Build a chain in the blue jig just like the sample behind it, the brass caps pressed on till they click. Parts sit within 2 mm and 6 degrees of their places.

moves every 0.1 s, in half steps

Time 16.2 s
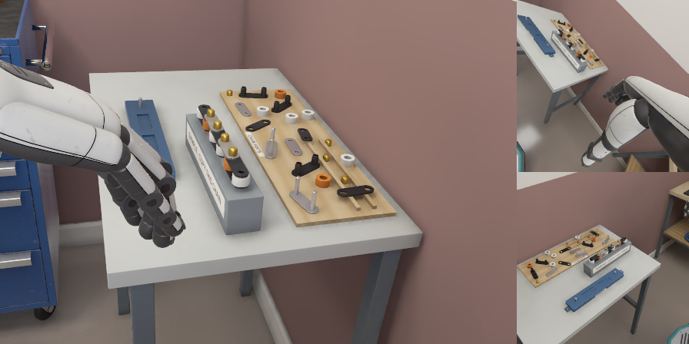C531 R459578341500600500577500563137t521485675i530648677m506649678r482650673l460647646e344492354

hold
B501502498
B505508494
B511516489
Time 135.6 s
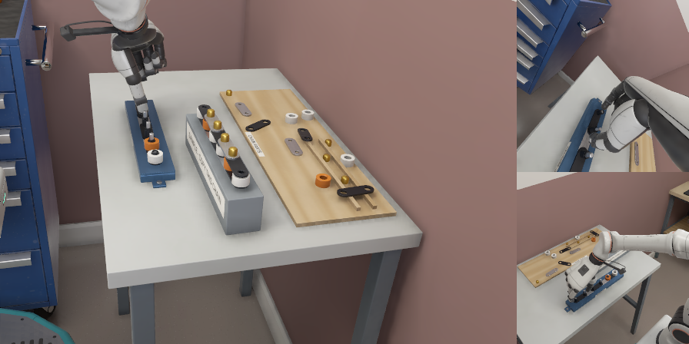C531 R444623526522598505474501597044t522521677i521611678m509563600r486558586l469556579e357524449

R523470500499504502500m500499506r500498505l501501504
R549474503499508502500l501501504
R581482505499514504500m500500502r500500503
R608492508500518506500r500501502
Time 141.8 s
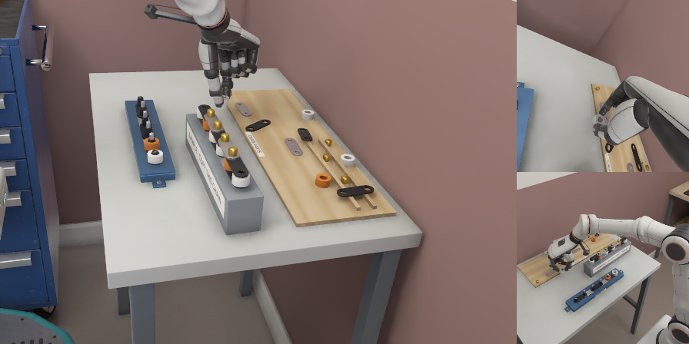C531 R488621532509600498533499594011t522544676i522589678m510564589r485561580l469560572e385530461

R362480498499506504500
R366480499499506504500
R369482500499506504500
R378482500499506504500
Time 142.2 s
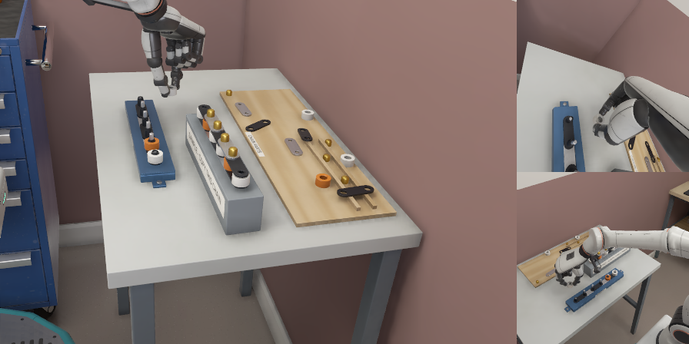C531 R455617532509600498539499592011t522544676i522589678m510564589r485561580l469560572e360524451

R397486497499506504500
R430488498
R465494499
R487496501
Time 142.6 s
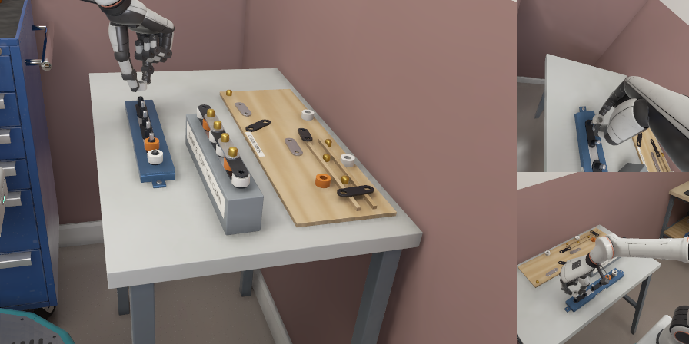C531 R442616532508600497541499591011t522544676i522589678m510564589r485561580l469560572e348525443

hold
R502498501499500502500
hold
hold
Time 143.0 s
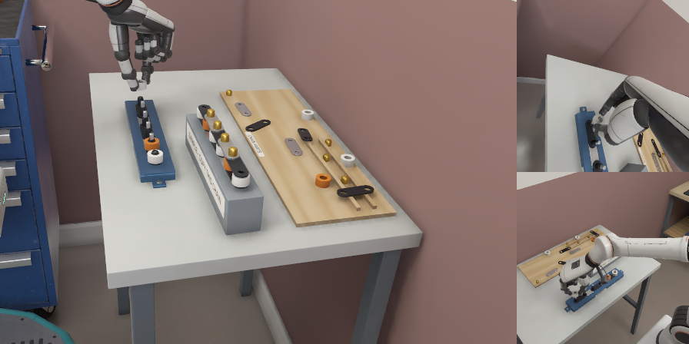C531 R442615532507600497541500591011t522544676i522589678m510564589r485561580l469560572e348525443

R501500498499500502500
R501502498498500506500
R501504498
R500508500
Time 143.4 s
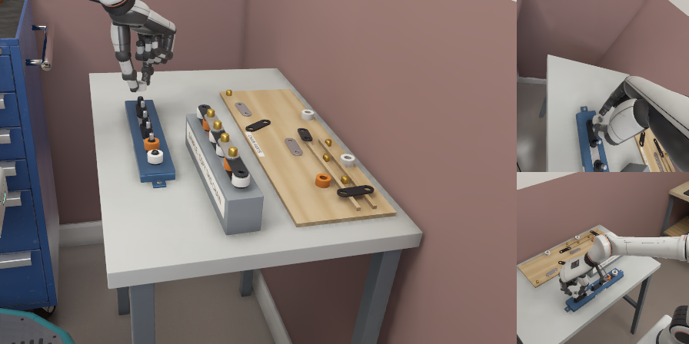C531 R442616532505600496541502591011t522544676i522589678m510564589r485561580l469560572e350524444

R500510500
R501510498
R499510498
R499512498
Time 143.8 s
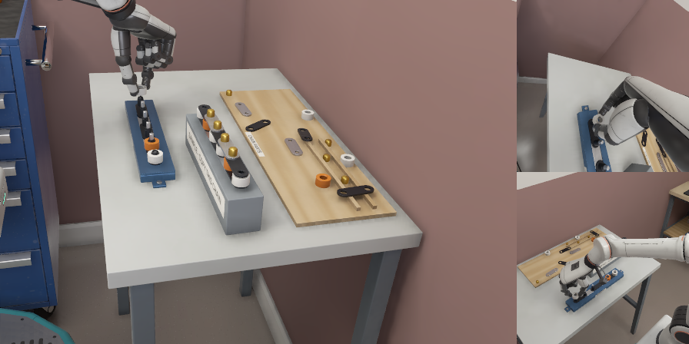C531 R442619532505600496541502591011t522544676i522589678m510564589r485561580l469560572e350524444

R501510498498500499500
R501510498
R500510500
R498510499
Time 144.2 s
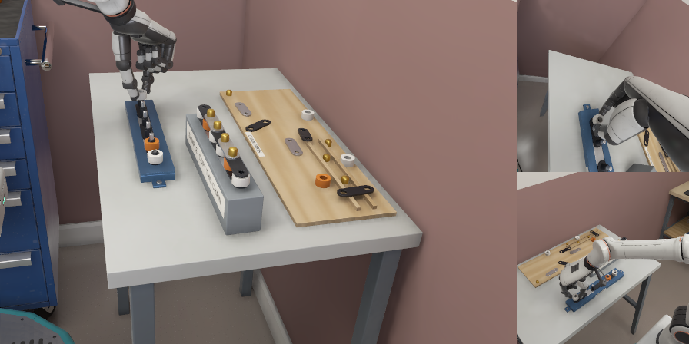C531 R442621532505600495541503591011t522544676i522589678m510564589r485561580l469560572e351524445

R499510498
R501510498
R501510498
R499510498
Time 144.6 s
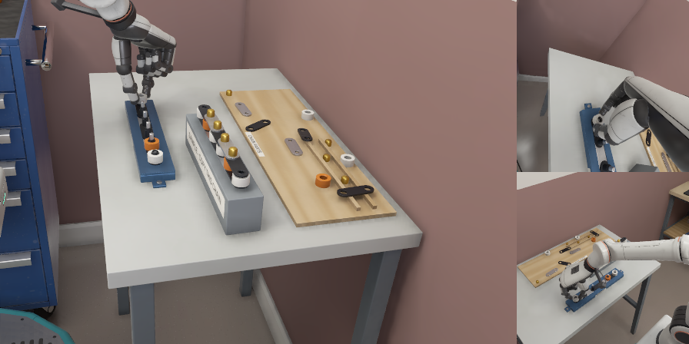C531 R442624532505600495541503591011t522544676i522589678m510564589r485561580l469560572e352524446

R499510498
R501510498
R501508498
hold
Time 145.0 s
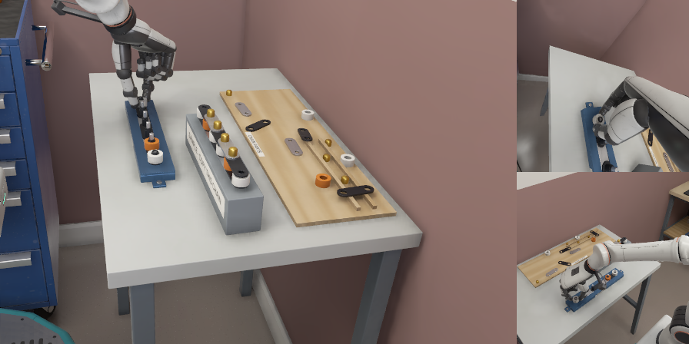C531 R442626532505600495541503591011t522544676i522589678m510564589r485561580l469560572e353524446

hold
Rt500507498i501493498
Rt500502499i500498499
Rt500499500i500501500
Rt500499500i500501500
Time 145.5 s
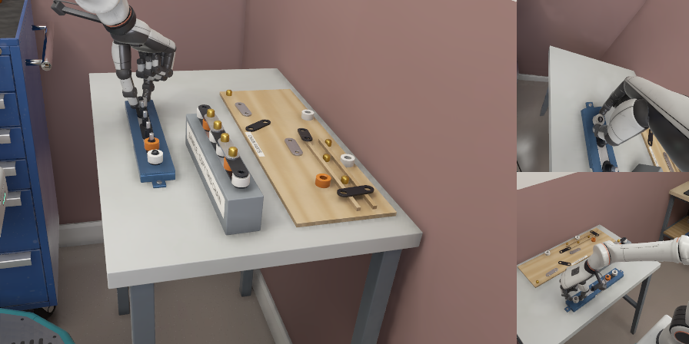C531 R442626532505600495541502591013t521543676i522590678m510564589r485561580l469560572e352524446

Rt500498500i500502500
Rt500498500i500502500
Rt500495500i499506500m500499502r500499502l500499502
Ri500505500m500500503r500500505l500500504
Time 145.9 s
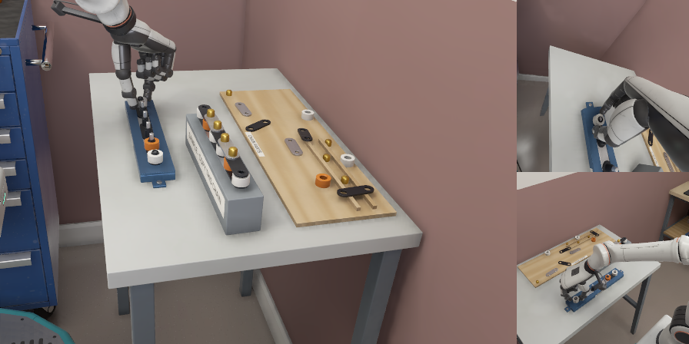C531 R442626532505600495541503591019t521539676i521595678m510563590r485560581l468559574e353524446

Ri500503500m499498510r500499506l501498505
Rm499499506r501495506l502497508
R500496500m499499509r501496506
R500492500m500500507r500499507l501498504
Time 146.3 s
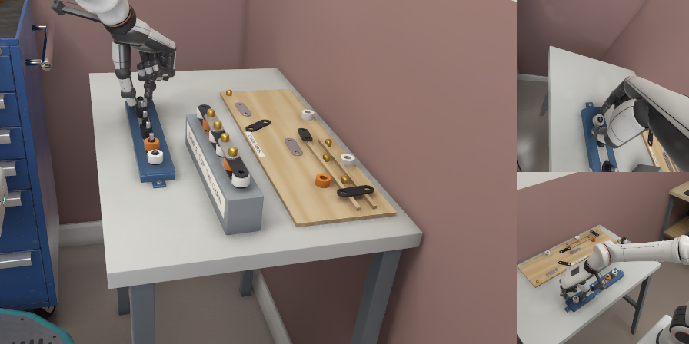C531 R442626532505600495541503591021t521537676i522597678m509561600r486556590l470556582e353524446

R501482498m500500507l500500502
R508462492l500500502
R521444483500498500500
R542438468500494500500
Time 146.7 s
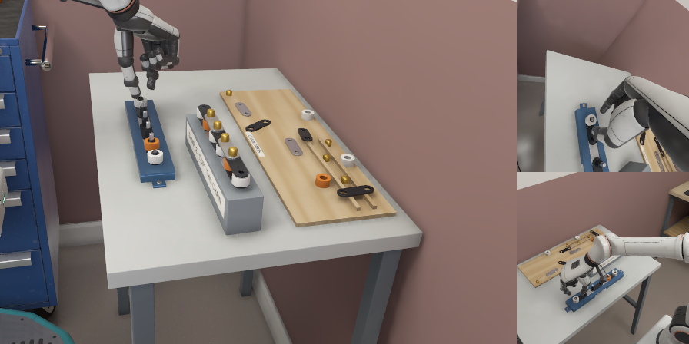C531 R445617530505600495540502592021t521537676i522597678m509561605r486557594l469556584e351524445

R567436452501492498500
R587442439501492498500
R597452431499490498500
R603460426499490498500
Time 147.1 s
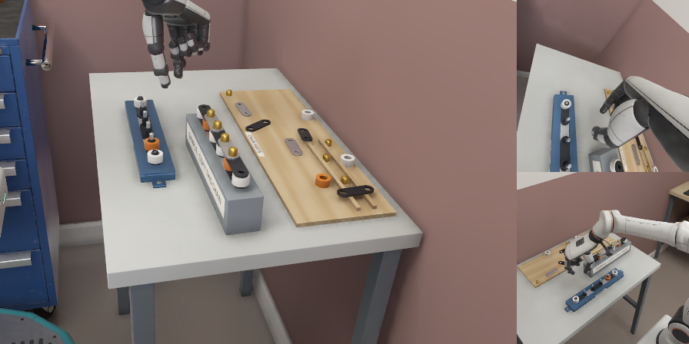C531 R464605517508600496533501594021t521537676i522597678m509561605r486557594l469556584e357524449

R605464425499490498500
R605474425499490498500
R606486423497490497500
R606504423497490495500
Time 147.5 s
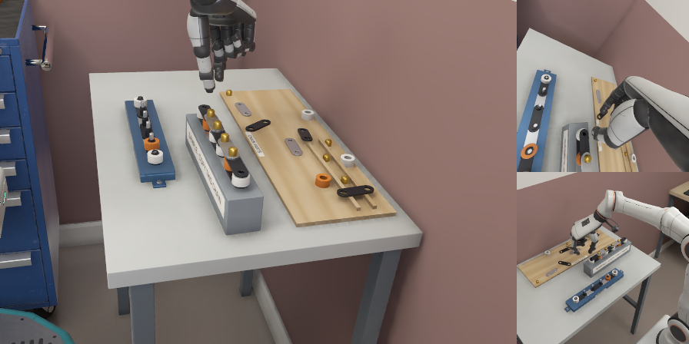C531 R487600501510599497525501597021t521537676i522597678m509561605r486557594l469556584e374526452

R603522426499490496500
R605536425499490496500
R603544426499490496500
R600548428499490496500
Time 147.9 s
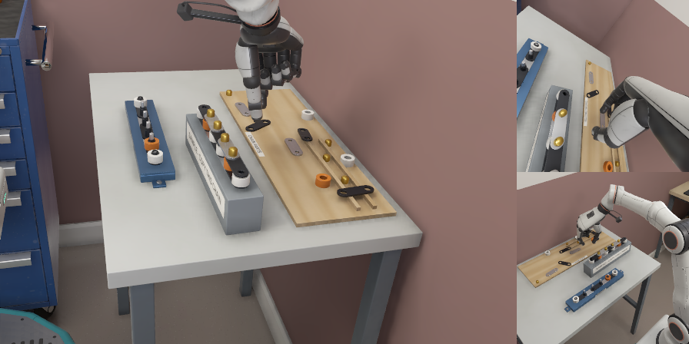C531 R507607487512599497518500598021t521537676i522597678m509561605r486557594l469556584e396533451

R598550429499490496500
R598550429499490496500
R595548430500492494500
R583544439500492494500
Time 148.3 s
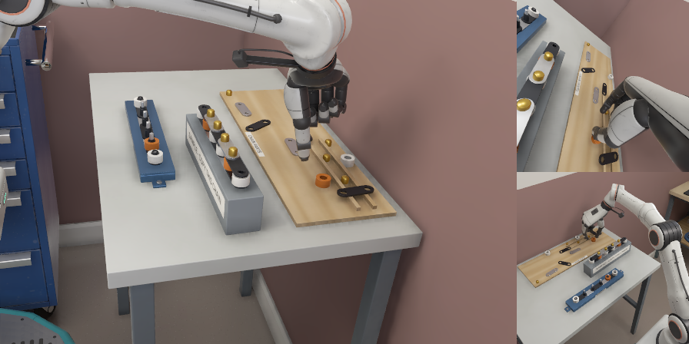C531 R528617472514599499511500599021t521537676i522597678m509561605r486557594l469556584e418549446

R562538455499494496500
R539528471
R518516486499498498500
R505502497
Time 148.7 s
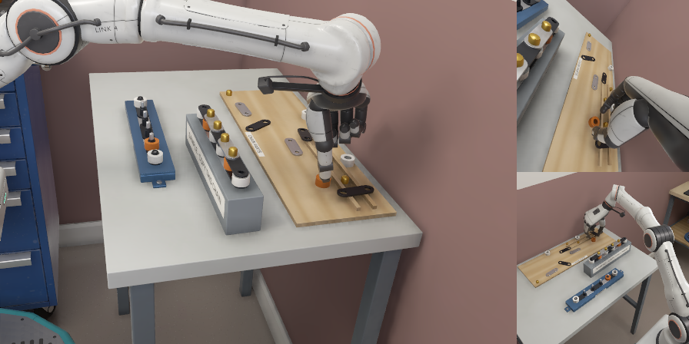C531 R538624465515599499507500600021t521537676i522597678m509561605r486557594l469556584e429561442

R500500500
hold
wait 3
R498498501
hold
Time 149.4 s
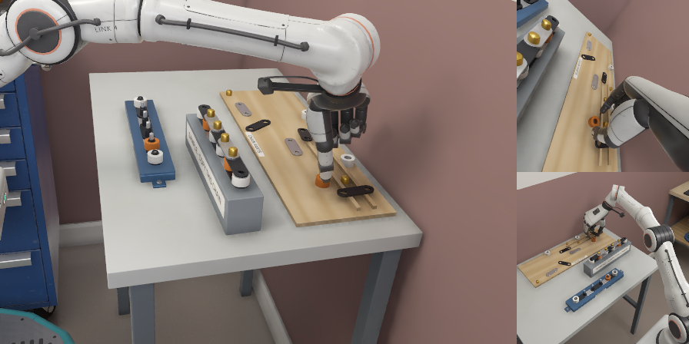C531 R538624465516599499507500600021t521537676i522597678m509561605r486557594l469556584e428561442

hold
hold
R498504499501500498500
R496512499
R496516501
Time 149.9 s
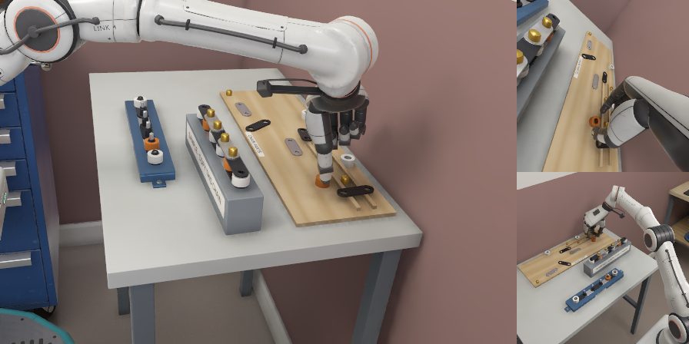C531 R538625465516599499507500600021t521537676i522597678m509561605r486557594l469556584e428560442

R498518499501500498500
R498516499
R498510499
R498504501
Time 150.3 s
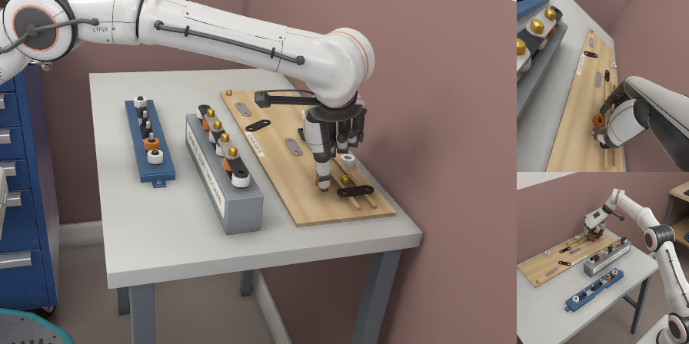C531 R538629465517599499507500600021t521537676i522597678m509561605r486557594l469556584e428560442

hold
hold
hold
Rt500504500i500495500
hold
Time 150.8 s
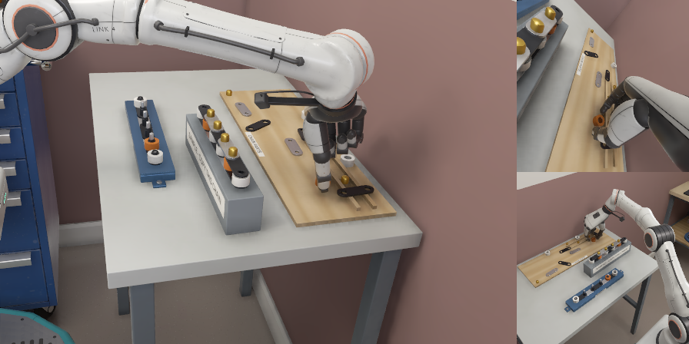C531 R538629465517599499507500600020t521538676i522596678m509561605r486557594l469556584e428560442

Rt500504500i500494500
Rt500503500i500494500
Rt500503500i500494500
Rt500503500i500494500
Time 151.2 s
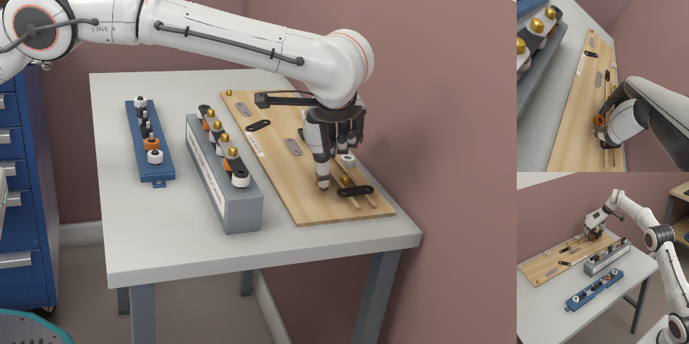C531 R538629465517599499507500600012t521542677i522589679m509562605r486557594l469556584e428560442

Rt500502499i500496498
Rt500506498i501493497m500500497r500500497l501500497
Rt501510497i502491497m500500495r500500496l501501496
Ri501492498r500500496
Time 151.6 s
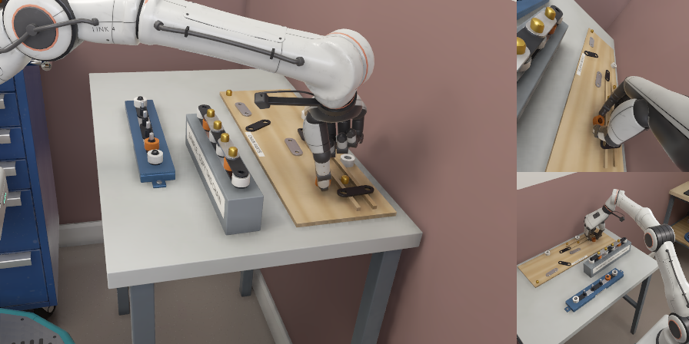C531 R538629465517599499507500600012t521542676i522587678m509562602r486557591l470556582e428560442

Rt501510498m500500495r500500496l501501496
Rm500500496r500500496
Rm500500496r500501496l500501497
Rm500500496r500501496l500501497
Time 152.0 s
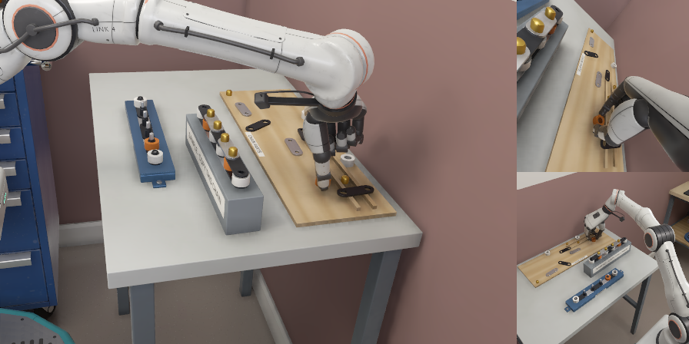C531 R538629465517599499507500600011t521543676i522587678m509562597r486557587l470557578e428560442

hold
R498494499m500500496r500501496l500501497
R498488501m500500496l500501497
R486476507500502500500
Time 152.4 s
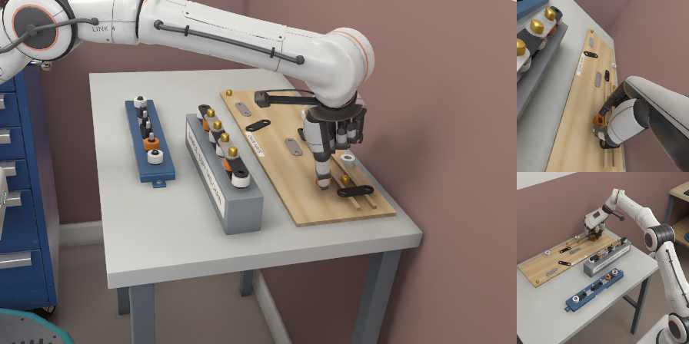C531 R538628465517599499507500600011t521543676i522587678m509562592r486559581l469559573e427560442

R468460518500504500500m500501497r499502498
R446446531500506500500
R424442544500508500500
R409442552500510500500
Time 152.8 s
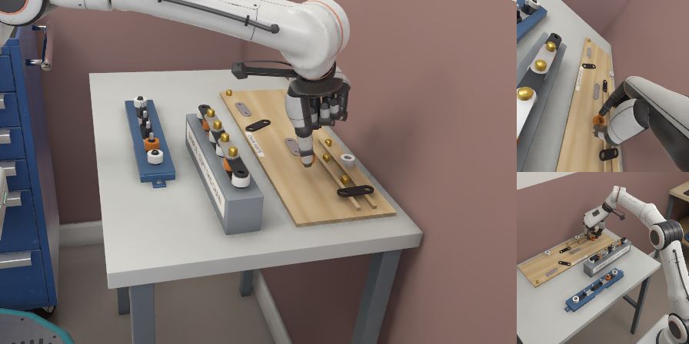C531 R530620470517599499511500599012t521543676i522587678m509563589r486560580l469559572e415546446

R401438558499510502500
R397438559499510502500
R397440559499510502500
R399444560501510502500
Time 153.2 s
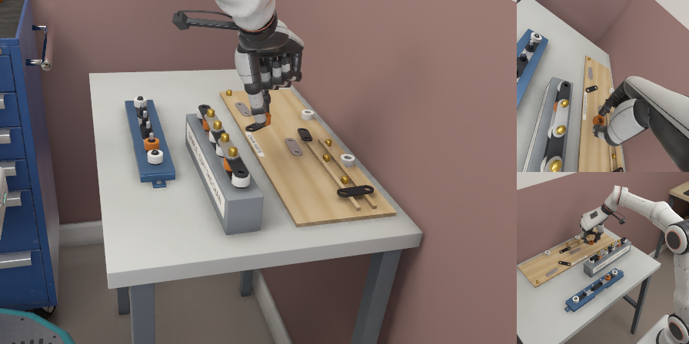C531 R506606484517598497520500598012t521543676i522587678m509563589r486560580l469559572e391531450

R399452560501510502500
R394468563501510502500
R390492563499510502500
R392514562499510502500
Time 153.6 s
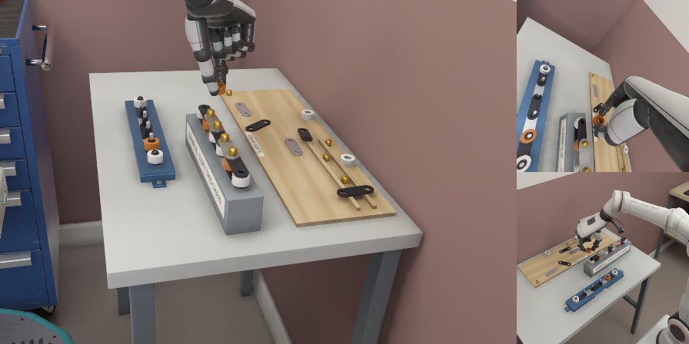C531 R486599496517598496527499596012t521543676i522587678m509563589r486560580l469559572e367525451

R392528562501510502500
R392536562501510502500
R395542561501510502500
R399542558502510501500
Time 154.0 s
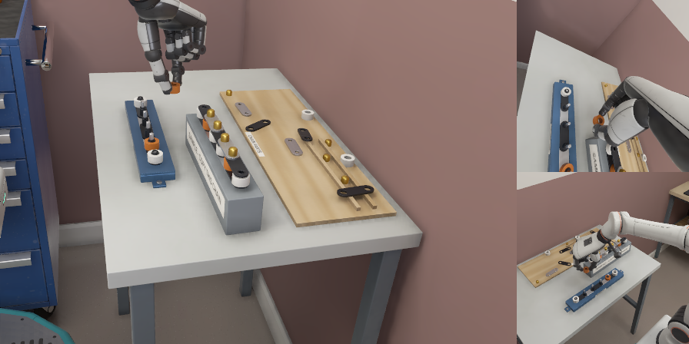C531 R460608512516599494536500593012t521543676i522587678m509563589r486560580l469559572e348525446

R417538548502508501500
R437530535502506501500
R461522521
R483510510
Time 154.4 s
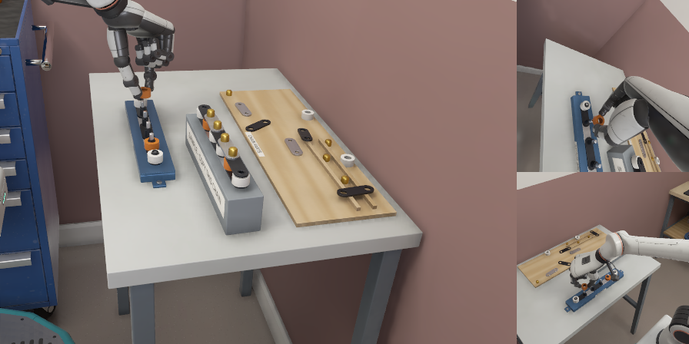C531 R446615520516598493541500591012t521543676i522587678m509563589r486560580l469559572e341526440

R495504503501500502500
hold
hold
hold
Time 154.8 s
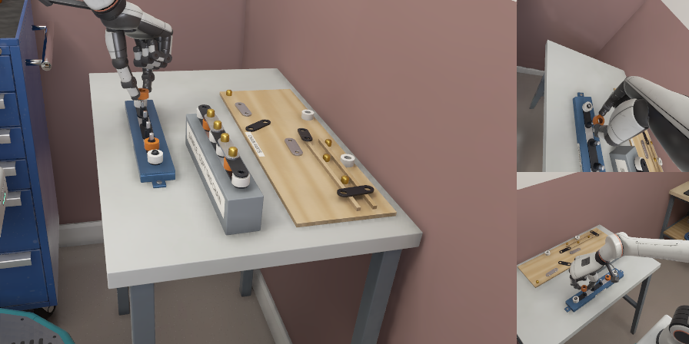C531 R445615520515599494541500591012t521543676i522587678m509563589r486560580l469559572e342526440

hold
hold
R501500496
hold
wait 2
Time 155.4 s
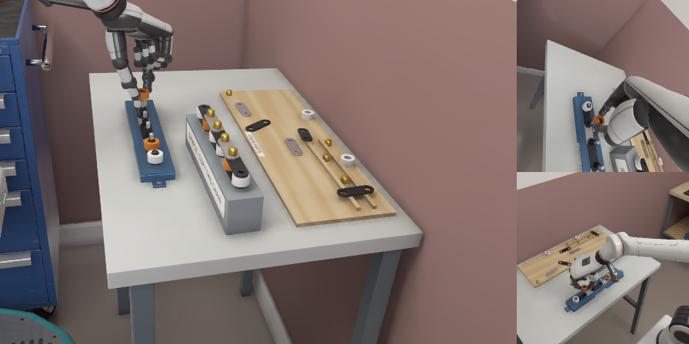C531 R445615520515599494541500591012t521543676i522587678m509563589r486560580l469559572e342526440

R500500500498500501500
R502502501495500503500
R502504501493500504500
R500506500
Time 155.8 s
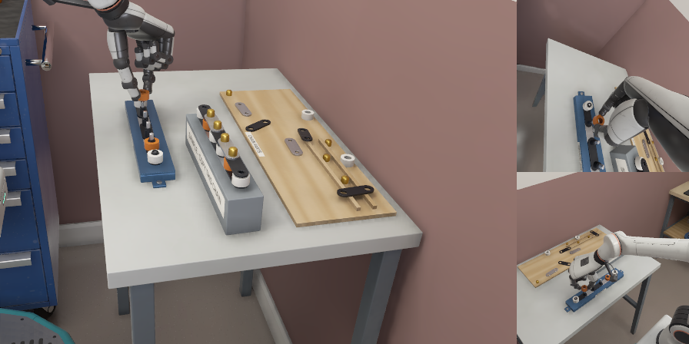C531 R445616520513599491541503591012t521543676i522587678m509563589r486560580l469559572e344525441

R500508500
R500510500
R500510500
R499510498
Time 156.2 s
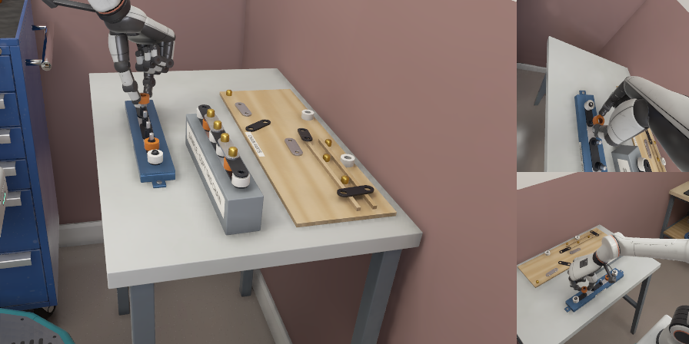C531 R445618521513599490541504591012t521543676i522587678m509563589r486560580l469559572e345525441

R499508498
R501508498
R501508498
R501510498
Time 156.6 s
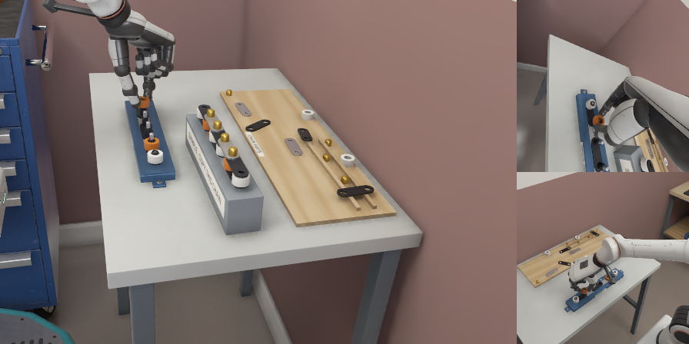C531 R445620520513599490541504591012t521543676i522587678m509563589r486560580l469559572e345525442

R500510500
R498510499
R499508498
R501508498
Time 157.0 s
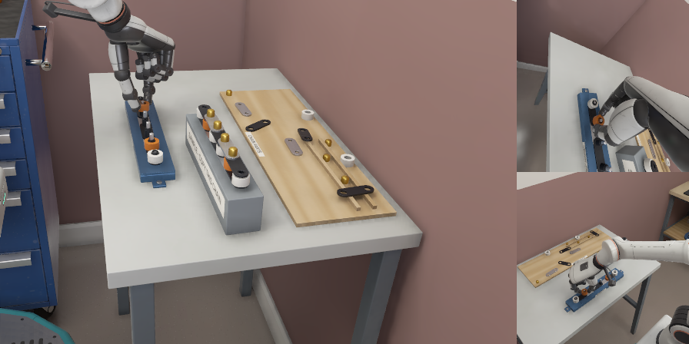C531 R445623520513599490541504591012t521543676i522587678m509563589r486560580l469559572e346525442

R501508498
R500510500
R498508499
R499510498
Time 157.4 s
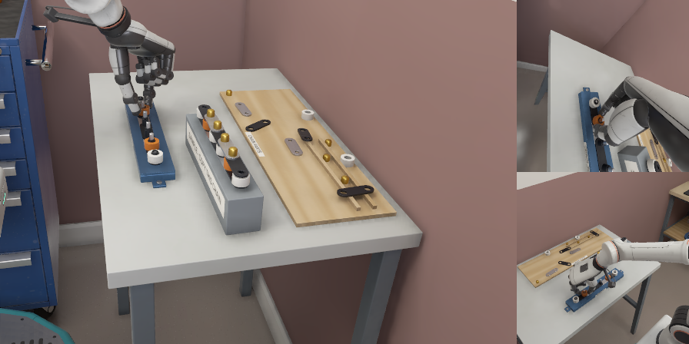C531 R445625521513599490541504591012t521543676i522587678m509563589r486560580l469559572e346525442

R501506498
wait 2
Rt500508498i501493498m500501500r500501499
Rt500503499i500497499m500501500
Rt500499500i500501500m500499500r500499500
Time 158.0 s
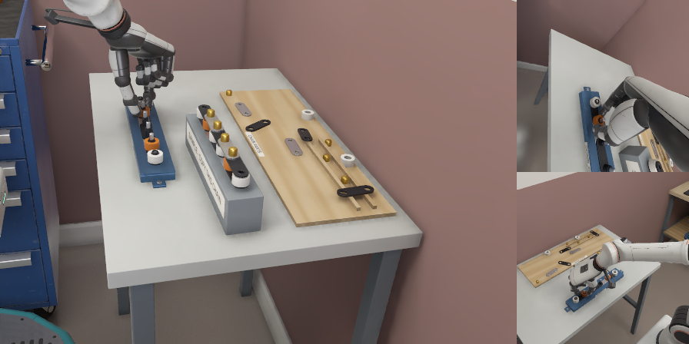C531 R445626520513599490541504591013t521542676i522588678m509564589r486561579l469559572e347525443

Rt500499500i500501500m500499500r500499500
Rt500498500i500502500
Rt500498500i499502500
Rt500495500i499506500m500500502r500500501l500499501
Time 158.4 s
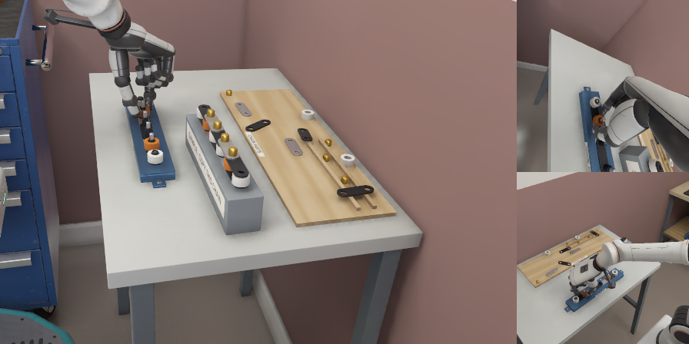C531 R445626520513599490541504591016t521540676i522590678m510563589r486560580l469559572e347525443

Rt500497500m500500503r500499506l501498505
Ri500504500m499499510r500499505l500498504
Rm499499507r500498509l501498508
Rm500497507
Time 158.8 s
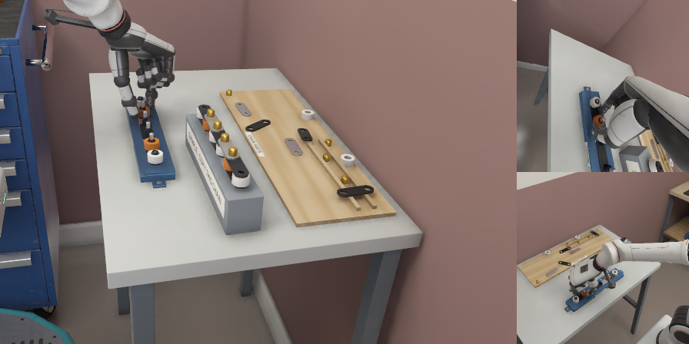C531 R445626520513599490541504591021t521537676i521597678m509562597r486558587l469556578e347525443

R501494498m500498505r500499506l501499505
R504486499500502500500m500499505
R522474504501512502500r500500502l500500502
R544466508505524505500m500501502
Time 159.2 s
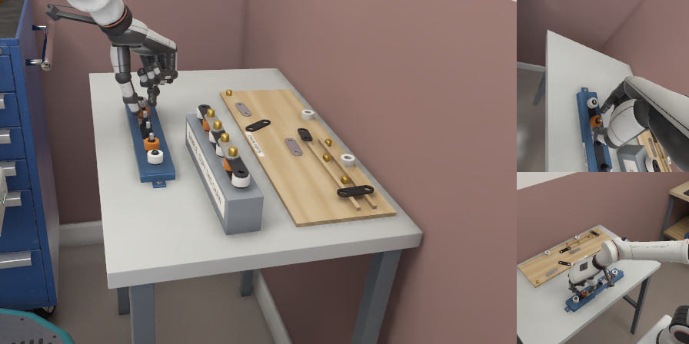C531 R447623521512599490544504590020t521537676i521597678m509559602r486557593l470555584e347525443

R574474512506538508500m500501502r500500501
R597484516510552511500m500501502
R611496518512558509500m500501502
R614502516512560508500m500502502
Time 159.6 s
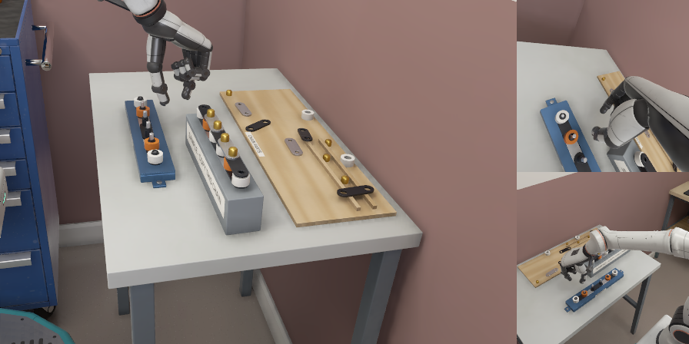C531 R466619524500600494572504569021t521537676i521597678m509560604r486557594l469556584e360524451

R616506517513562506500
R616506517514562502500
R614506516516562500500
R612504516517562498500
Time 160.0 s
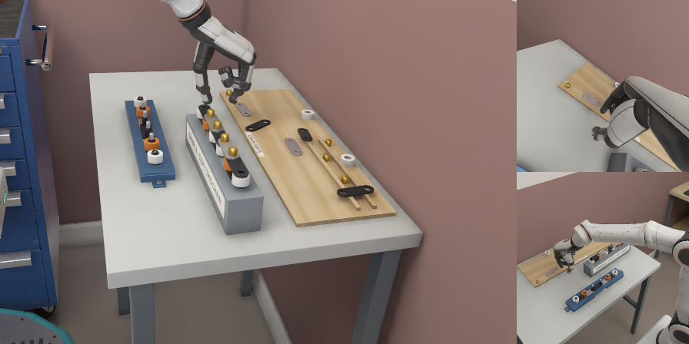C531 R490621529494600507595504530021t521537676i521597678m509562606r486557594l469556584e378527461

R612506516516562496500
R609506517514562493500
R607506517515562492500
R609506517515562492500
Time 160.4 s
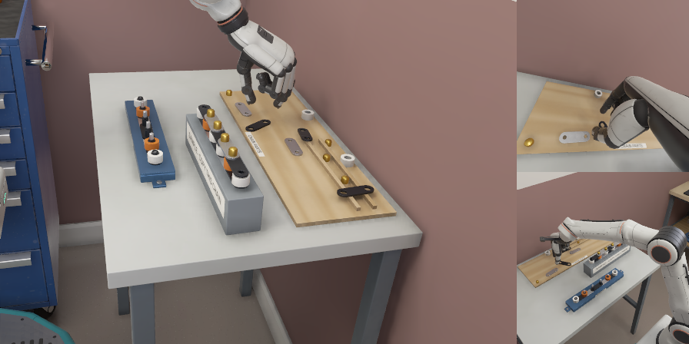C531 R512622533499598519599503490021t521537676i521597678m509562606r486557594l469556584e394535471

R601506517513558489500
R589504516511552489500
R567502514509542490500
R544502508504526493500
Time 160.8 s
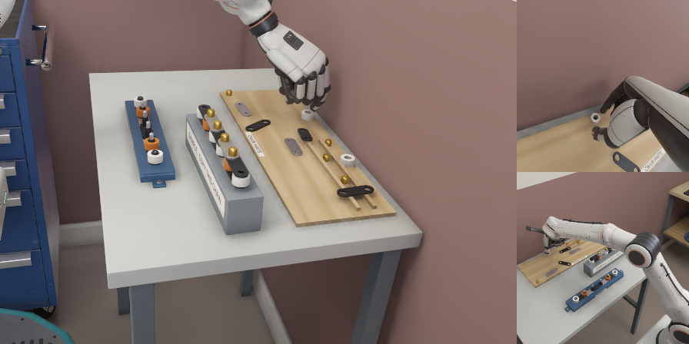C531 R535624537514595526586502449021t521537676i521597678m509562606r486557594l469556584e407547480

R520500503502512494500
hold
hold
hold
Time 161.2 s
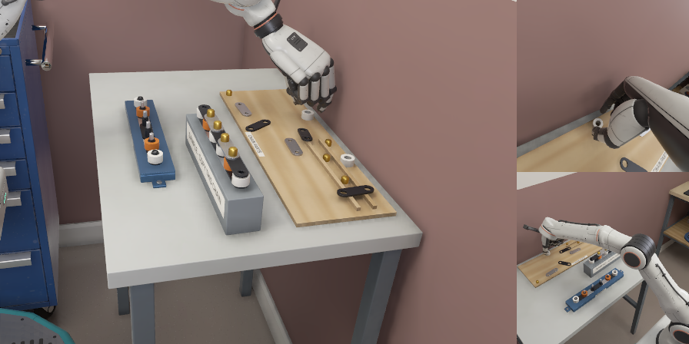C531 R538624538517595526583500444021t521537676i521596678m509562606r486557594l469556584e409549482

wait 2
R499496498
hold
R499496498500502500500
hold
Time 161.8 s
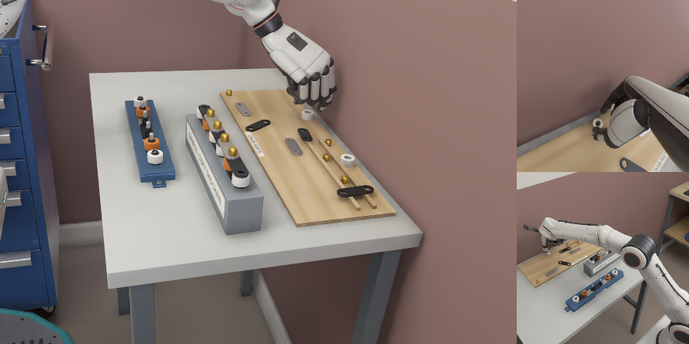C531 R538624538518595526583500444021t521537676i521596678m509562606r486557594l469556584e409549482

hold
hold
R499504498
R498512499
